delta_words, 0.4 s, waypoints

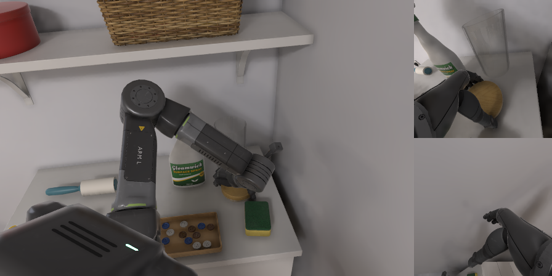R 147 338 80, 27 16 95, 90 32 -31, 96, tips 15 -12 123, 21 106 124, 4 106 125, -13 107 122, -28 104 102. L 53 643 673, 16 95 27, 69 10 -72, 95, tips 15 11 123, 21 -98 126, 4 -99 126, -13 -95 121, -28 -95 106. Camera 661, -4 57 82, 100 6 0

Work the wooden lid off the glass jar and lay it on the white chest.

R right 0 L right 0 tipaway 0 open 1t500501499i500499500m500499500r500499500l500499500
